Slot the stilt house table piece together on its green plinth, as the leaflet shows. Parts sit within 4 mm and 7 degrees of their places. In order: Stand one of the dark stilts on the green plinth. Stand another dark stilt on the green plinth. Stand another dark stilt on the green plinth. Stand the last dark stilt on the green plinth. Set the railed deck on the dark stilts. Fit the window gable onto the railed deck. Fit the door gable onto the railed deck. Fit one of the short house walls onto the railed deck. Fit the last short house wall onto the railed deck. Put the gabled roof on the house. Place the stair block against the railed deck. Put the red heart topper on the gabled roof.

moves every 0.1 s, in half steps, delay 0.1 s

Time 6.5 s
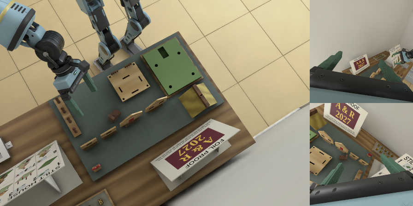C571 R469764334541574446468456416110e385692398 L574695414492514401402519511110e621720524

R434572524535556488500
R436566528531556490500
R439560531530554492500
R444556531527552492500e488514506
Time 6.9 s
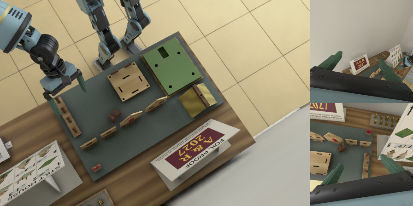C571 R453781340524585454428484433110e382695400 L574695414492514401402519511110e621720524

R448552532523548495500e488518506
R455546532520544497500e492514504
R460540533517540497500e495508504
R464534531517536497500e495508504
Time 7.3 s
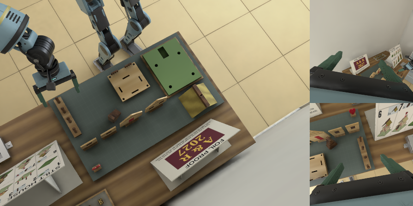C571 R443791347513591461409496459110e380698401 L574695414492514401402519511110e621721524

R467530526514532498500e495508504
R472526522511528498500e496508502
R479520519508522499500
R483516517507518500500
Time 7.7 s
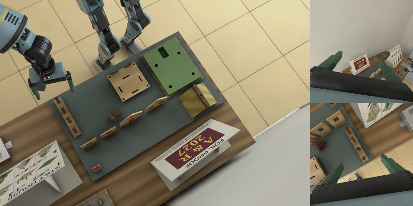C571 R437797352507594467402500480110e379699402 L574695414492514401402519511110e621720524

R489512512504512501500
R494506508502506501500
hold
hold
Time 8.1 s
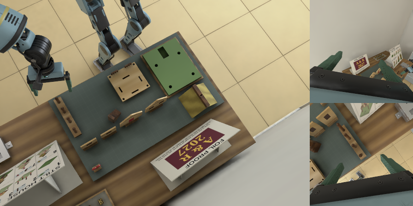C571 R435799354504595469401500486110e379699402 L575695414492514401402519511110e621720524

R501500498500500500500
hold
R500502497500500500460
R502516494500500500460
R505536486500502500460
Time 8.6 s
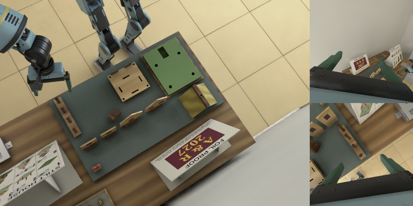C571 R435799354504595469401500486102e379700401 L575695414492514401402519511110e621720524

R505546482501502498460
R504548483502500501461
R503544485
R502538487500500500500
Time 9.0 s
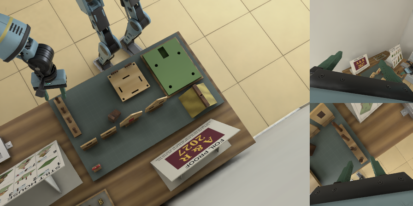C571 R436808351504595469401500486044e381706395 L574695414492514401402519511110e621720524

R500522493
hold
hold
R500500500500500500466
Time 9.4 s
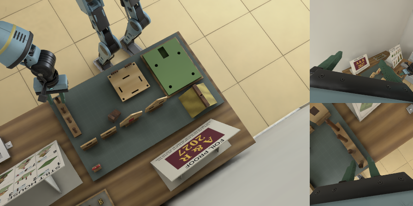C571 R436813349504595469401500486034e382710392 L574695414492514401402519511110e621720524

R500500500
hold
hold
hold
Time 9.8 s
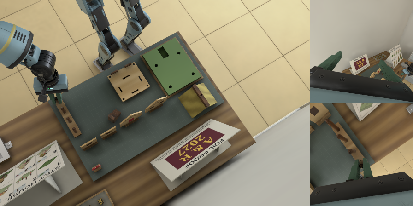C571 R436813349504595469401500486011e382710392 L574695414492514401402519511110e621720524

hold
R500478500
R506458502
R536458508500494500500
R567468516500488500500
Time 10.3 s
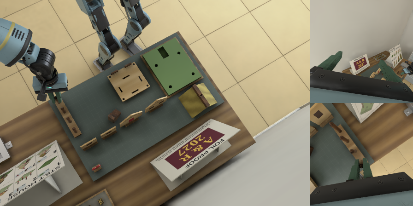C571 R437808349504595469401500486011e381707394 L574695414492514401402519511110e621720524

R591476520500484500500
R601480523500484500500
R605486525500484500500
R606488526500482500500
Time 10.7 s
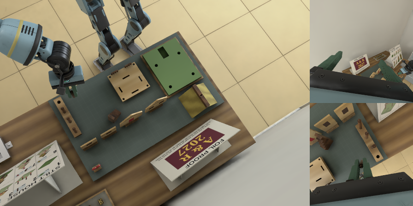C571 R458802354508595470403500475011e386719384 L575695414492514401402519511110e621720524

R608492524500482500500
R608494524500482500500
R606494523500482500500e580590449
R606494526500484500500e591580451
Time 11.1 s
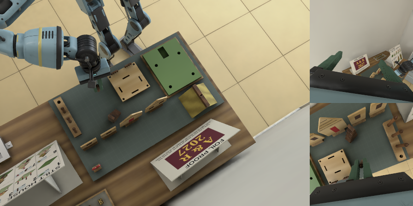C571 R478800359511595471407500463011e396735375 L574695414492514401402519511110e621720524

R606496526498484499500
R606498526500482500500
R608496524500482500500
R608500524500482500500
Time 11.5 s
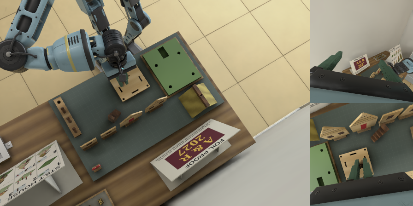C571 R505799365515595473413500450011e424754365 L574695414492514401402519511110e621720523

R606502526498482499500
R606502526498482499500
R606502526500484500500e605516501
R606502523501484498500
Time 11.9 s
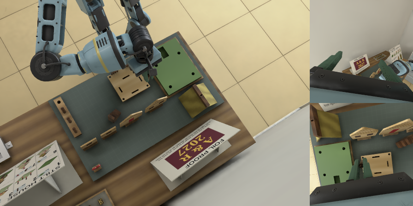C571 R525799370518595475420499440011e442760364 L574695414492514401402519511110e621721523

R606502523500482497500
R605506528500482500500
R606506526500482500500
R600510524500484497500
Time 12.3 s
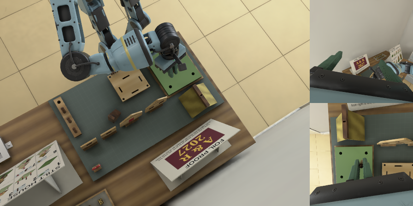C571 R551800377521595478430499429011e469762368 L574695414492514401402519511110e621720524

R581516520500486497500
R558518514498490499500
R534514507500494500500e529496511
R518510503
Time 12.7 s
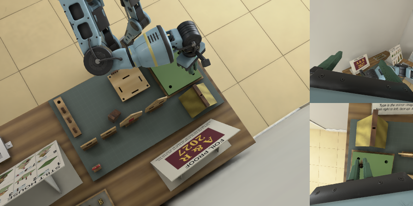C571 R567803380523595479436499423011e480763372 L575695414492514401402519511110e621720524

R507506500
hold
R500502500
hold
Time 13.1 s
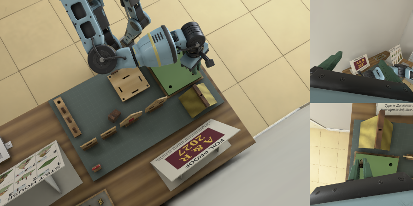C571 R569804381523595480437499422011e482762373 L574695414492514401402519511110e621720524

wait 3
R500508503498500499500
R503514507
R501512506
R500508503
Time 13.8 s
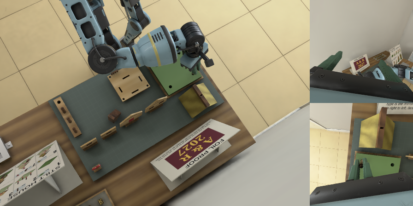C571 R569806382524595479437499423011e482763373 L574695414492514401402519511110e621720524

R500508500
R500508500
R500508500
R500510500
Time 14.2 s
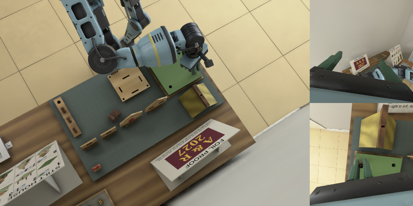C571 R569808382524595479437499423011e482764374 L574695414492514401402519511110e621720524

R500514500
R500518500
R500512500
hold
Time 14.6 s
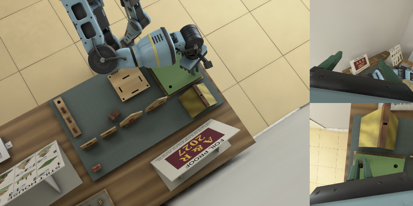C571 R569811382524595479437499422011e481765374 L574695414492514401402519511110e621720524

hold
R500502500500500500513
hold
hold
hold
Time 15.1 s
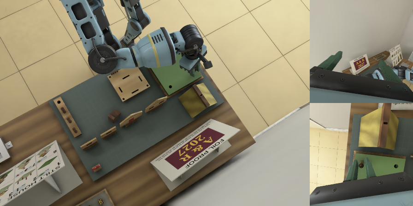C571 R569811382524595479437499422024e481766374 L575695414492514401402519511110e621721524

R500484500
R500456500
R486442495500502500500
R462448488500506500500
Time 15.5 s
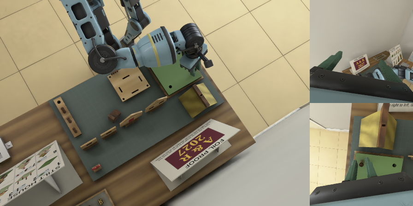C571 R569805382524595479437499423024e481763373 L575695414492514401402519511110e621720524

R433466480500510500500e446488469
R411484474500514500500e423494467
R399496470500516500500e408500471
R395498468500516500500
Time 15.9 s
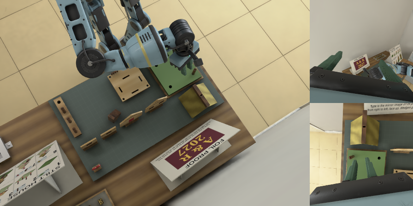C571 R556799378523595477431499427024e471761368 L575695414492514401402519511110e621721524

R395500468502516501500
R395500468502518501500
R395500468500518500500
R396500471500516500500
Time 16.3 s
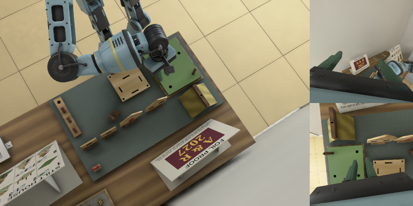C571 R530799370520595475422500438024e443760363 L575695414492514401402519511110e621721524

R396498471502516501500e396466502
R395498468500516503500e394458508
R397498469499516502500e395452517
R397500469500516500500
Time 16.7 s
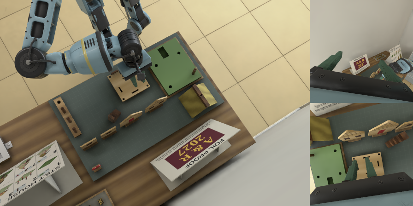C571 R510798364517595473415500447024e425754364 L574695414492514401402519511110e621721524

R397500469500516500500
R395498468500518500500
R396498471500518500500
R396496471500516500500
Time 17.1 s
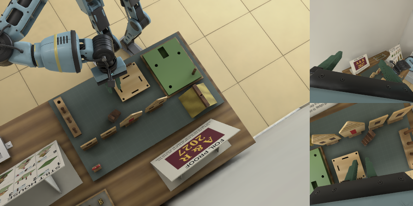C571 R488798357514595471409500458024e403741371 L574695414492514401402519511110e621720524

R397496469500516500500
R397498469500516500500
R397502469502516501500
R397506469500516500500e462434557
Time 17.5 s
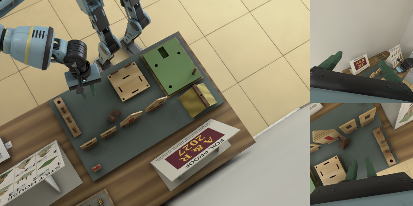C571 R465798350510595469405500469024e387721383 L574695414492514401402519511110e621720524

R409510473500514500510
R430512478500512500500
R454512485500508500500
R474510492500504500500
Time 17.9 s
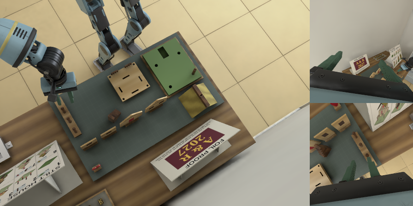C571 R444800344507595468402500480034e381709393 L574695414492514401402519511110e621720524

R488506496
hold
hold
hold
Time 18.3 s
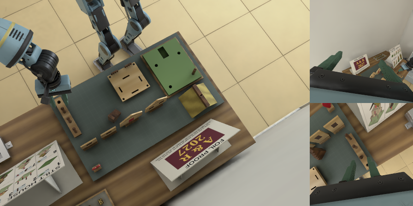C571 R442801343506595468402500481034e381708394 L574695414492514401402519511110e621720524

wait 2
R502524494
R503548485
R504556481
R502548484
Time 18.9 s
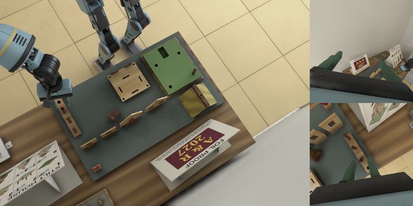C571 R442808341506595468402500481034e382712391 L574695414492514401402519511110e621721524

R501528491
hold
hold
R500500500499500502466
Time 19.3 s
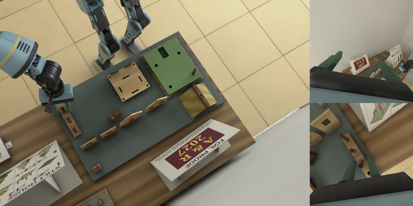C571 R442813339506595468402500481034e384716388 L574695414492514401402519511110e621720524

hold
R502500501500500500500
hold
hold
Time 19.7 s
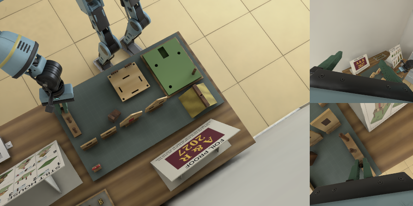C571 R443813340506595468402500481011e384716387 L574695414492514401402519511110e621720524

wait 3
R500480500
R504458501
R531456507500494500500
R562466517500490500500
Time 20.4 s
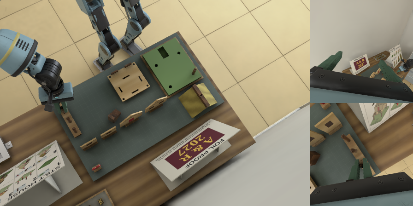C571 R443808340506595468402500481011e383714389 L574695414492514401402519511110e621720524

R584474523500486500500
R598480525500484500500
R602486525500484500500
R601490527500484500500
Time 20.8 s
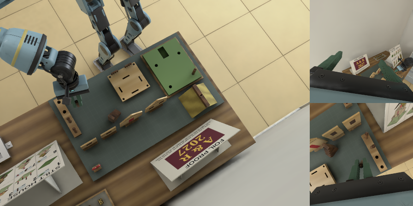C571 R463802345509595469405500470011e389724381 L575695414492514401402519511110e621720524

R602492528500482500500
R604494527500482500500
R602494525500484500500e577572457
R601496527500484500500e585564460
